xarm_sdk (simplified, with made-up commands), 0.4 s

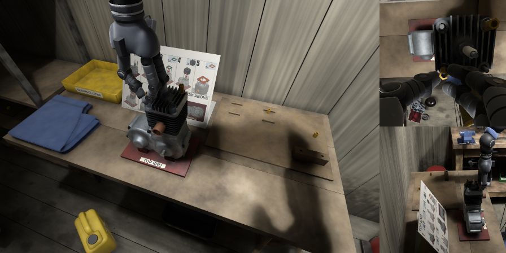R 495 214 306, -1 1 -100, -23 -97 -1, 6, tips 0 -15 178, 15 16 179, -15 11 178. Base. Camera 133 15 606, 66 15 -74, 21 -98 0
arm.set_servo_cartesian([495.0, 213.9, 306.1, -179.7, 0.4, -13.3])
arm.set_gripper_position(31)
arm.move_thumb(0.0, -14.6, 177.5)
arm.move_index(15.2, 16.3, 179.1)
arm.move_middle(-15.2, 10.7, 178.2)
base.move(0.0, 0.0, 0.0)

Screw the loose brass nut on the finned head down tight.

arm.set_servo_cartesian([495.4, 215.0, 306.0, -179.6, 0.5, -19.0])
arm.set_gripper_position(0)
arm.move_thumb(0.0, -0.1, 170.7)
arm.move_index(15.2, 2.6, 173.5)
arm.move_middle(-15.2, 0.6, 173.6)
